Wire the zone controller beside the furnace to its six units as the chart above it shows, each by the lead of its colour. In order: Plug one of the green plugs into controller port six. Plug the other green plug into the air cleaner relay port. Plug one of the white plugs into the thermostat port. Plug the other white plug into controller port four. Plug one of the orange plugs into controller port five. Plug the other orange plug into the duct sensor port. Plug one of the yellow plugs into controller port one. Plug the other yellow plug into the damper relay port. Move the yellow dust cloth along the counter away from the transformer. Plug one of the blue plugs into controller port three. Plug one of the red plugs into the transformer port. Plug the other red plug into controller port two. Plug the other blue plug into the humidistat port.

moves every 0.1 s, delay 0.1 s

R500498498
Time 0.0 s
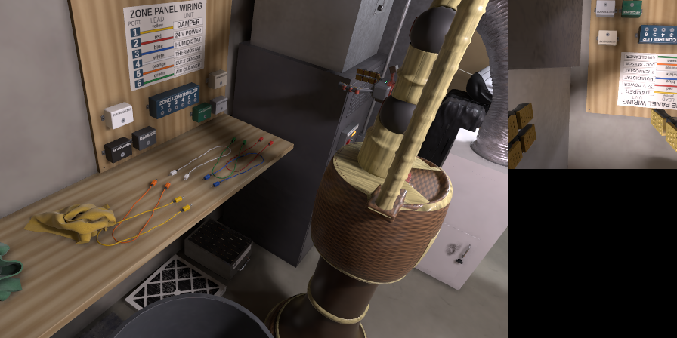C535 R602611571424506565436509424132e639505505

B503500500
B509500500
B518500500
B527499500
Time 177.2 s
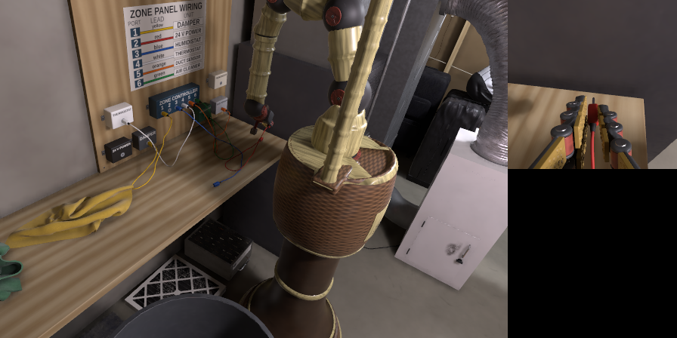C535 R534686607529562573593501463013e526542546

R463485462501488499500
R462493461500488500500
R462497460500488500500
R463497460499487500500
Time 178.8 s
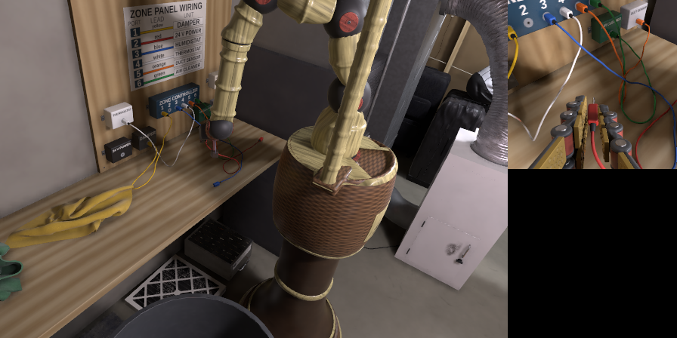C535 R467678543474561575595500533013e509534492

R463497460500488501500e495504479
R463497459499488501500e496504480
R463497459499487500500e496503482
R463497460499487500500e495504483
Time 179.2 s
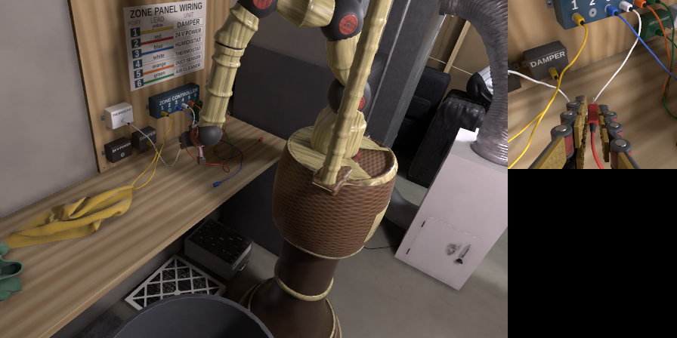C535 R450678527462561570587500548013e507534483

R461497461500487501500e494506485
R461500463500487500500e492510486
R458506472499487500500
R454513484499487500500
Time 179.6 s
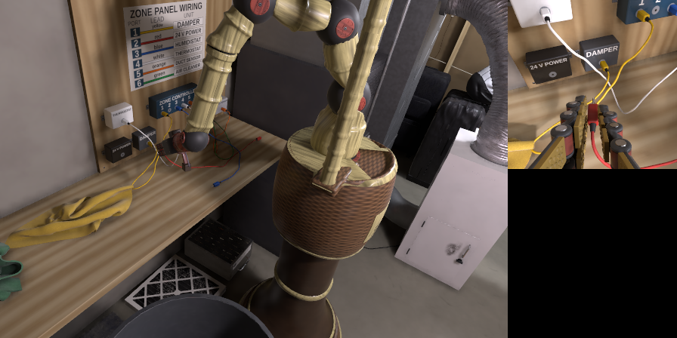C535 R433678511450561562577499563013e505537476

R456521502499487501500
R460527515499487501500
R465530524499487501500
R469528527500489501500
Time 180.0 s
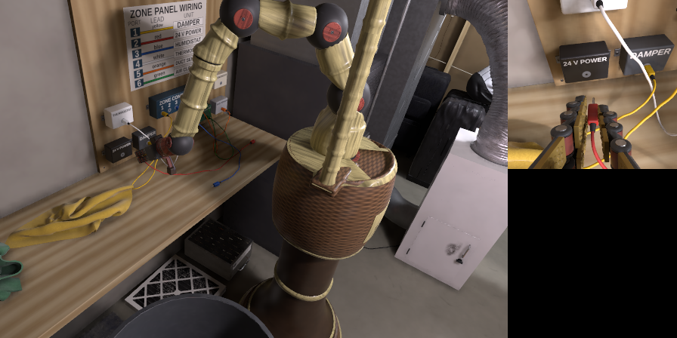C535 R416687512441561553567499575013e498546481

R477523523500492500500
R484516517499494500500
R492507509
R499501504500499501500
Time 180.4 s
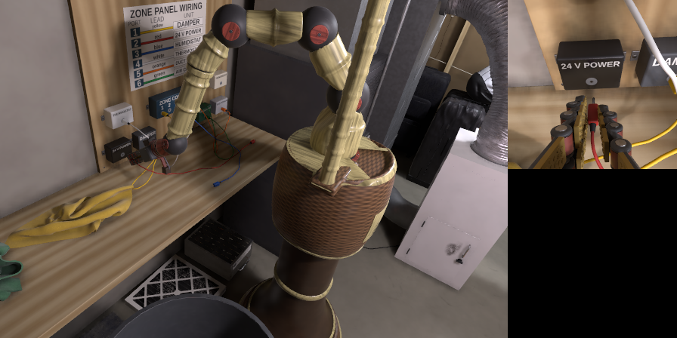C535 R405698523435561545557500582013e492557491

hold
hold
hold
hold
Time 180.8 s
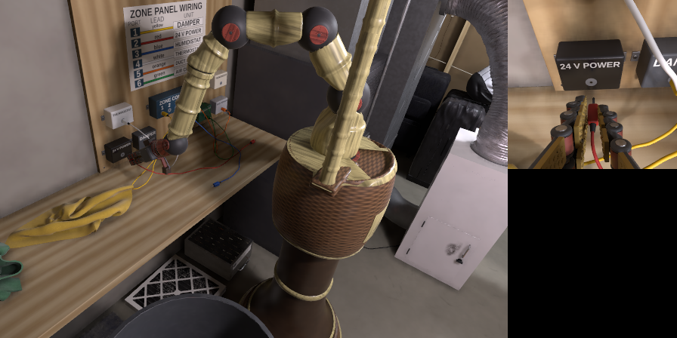C535 R405698523434561545556500583013e492558492

R502498502
hold
hold
hold
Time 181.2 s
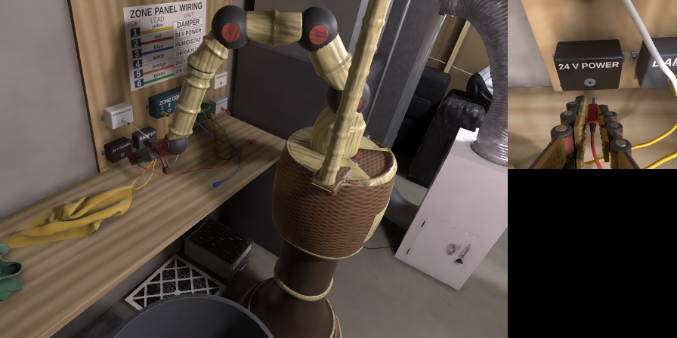C535 R405698523434561545556500583013e492558492

R498497502500499500500
R494496504500498500500
R492495505500498500500
R492496505500497500500
R493497505
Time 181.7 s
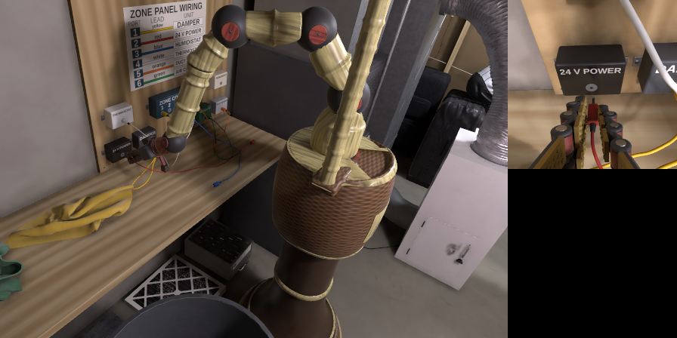C535 R402697525434561544555500584013e491558493

R494498505
R495498504
R496498504
R496498504
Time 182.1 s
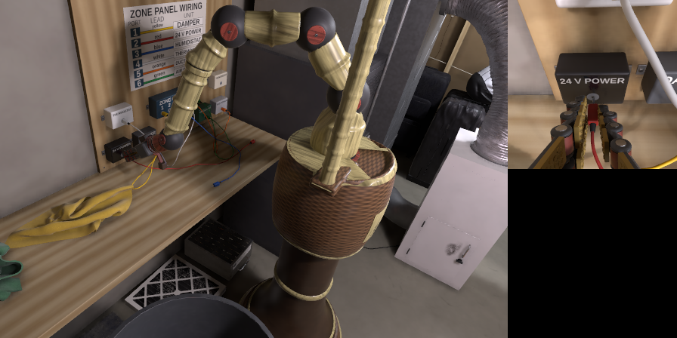C535 R399697527433561542553500585013e491559495

R497498504
R498498503
hold
hold
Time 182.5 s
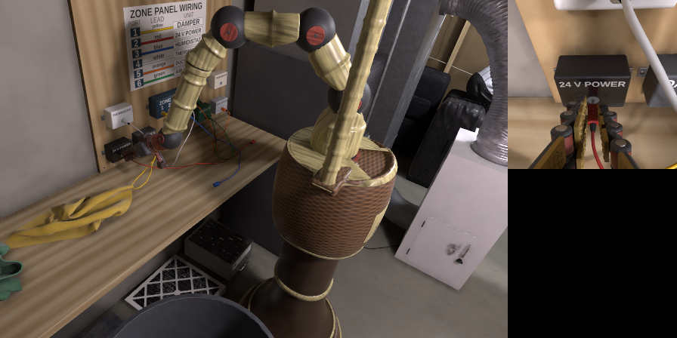C535 R398697527433561542553500585013e490559496

R496498504
R495498505
R494497505500500501500
R492497506
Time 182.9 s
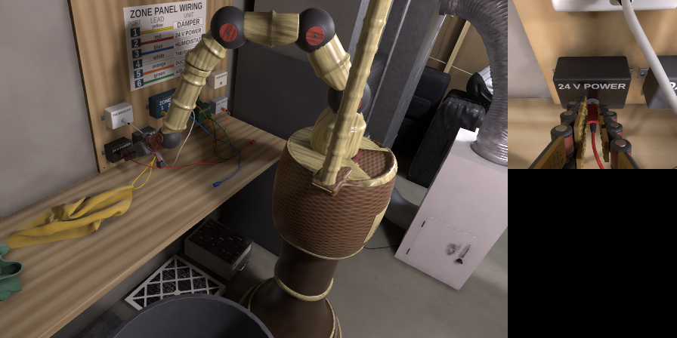C535 R397697528433561542553500585013e490559496

R491497506501501503500
R490498506
hold
hold
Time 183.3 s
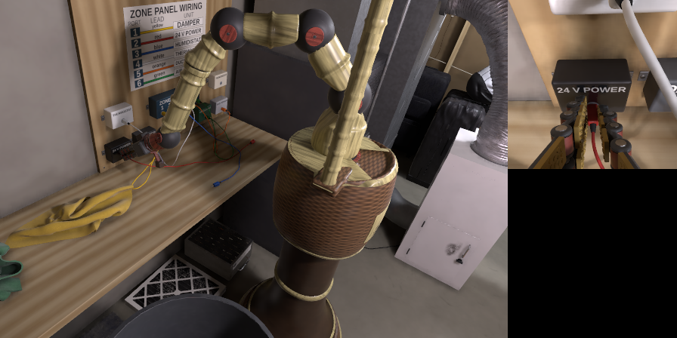C535 R396697529433561542553500585013e489561497

hold
R494498505500501501500
R495498504500502500500
R495498505500502500500
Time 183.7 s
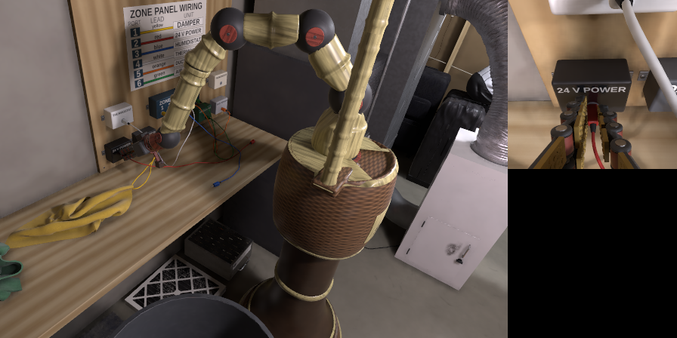C535 R396697529433561543554500584013e489560497

R494498506
R493498506
hold
hold
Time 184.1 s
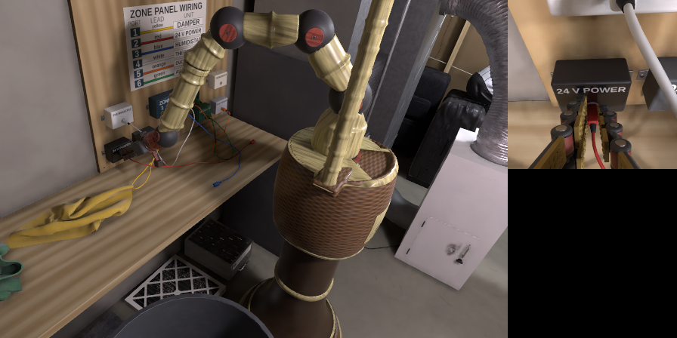C535 R396697529435562543555500583013e489560497

R496498504
R499498502
R501498501
R502498501
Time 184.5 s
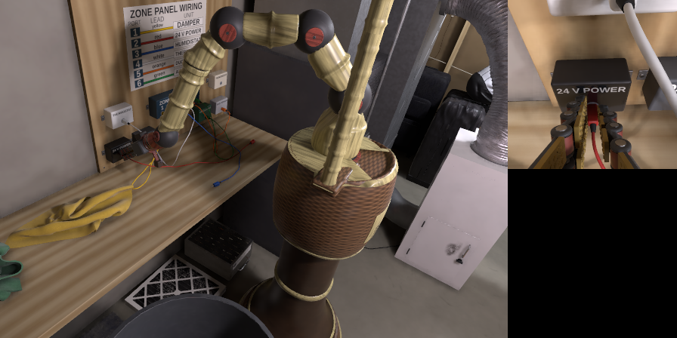C535 R396697529435562543555500583013e489560496

R502498501
hold
hold
R502498501500500500515
hold
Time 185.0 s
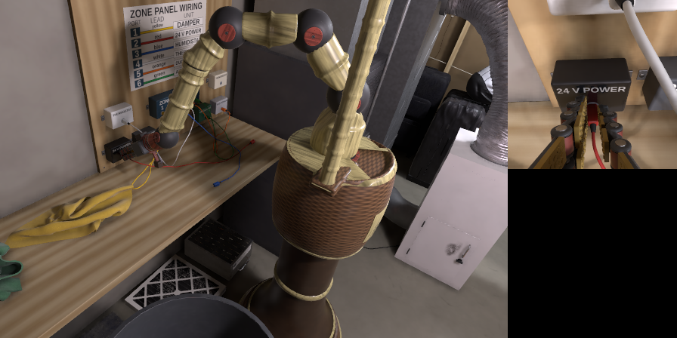C535 R396697529434562544555500583013e489560496

hold
hold
hold
hold
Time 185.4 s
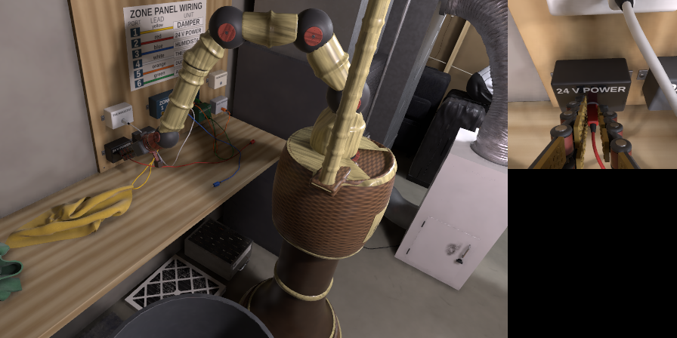C535 R396697529434562543555500583015e490559496

hold
hold
hold
hold
hold
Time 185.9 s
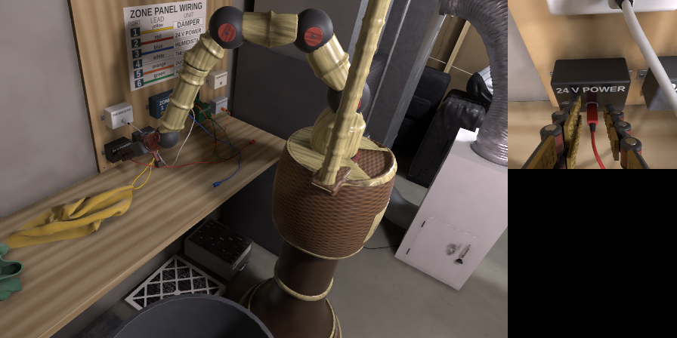C535 R396697529434562544555500583028e490560496

hold
R502498500
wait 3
R512492494500501500500
R524486487500502500500
R536479480500506500500
R542476477501511500500
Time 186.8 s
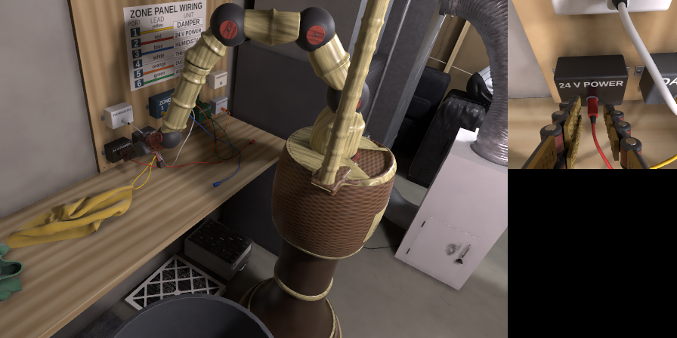C535 R400695526435562544556500583028e492556494

R545475477501514500500
R547478480500515500500
R550480492500516500500
R552483505500517500500
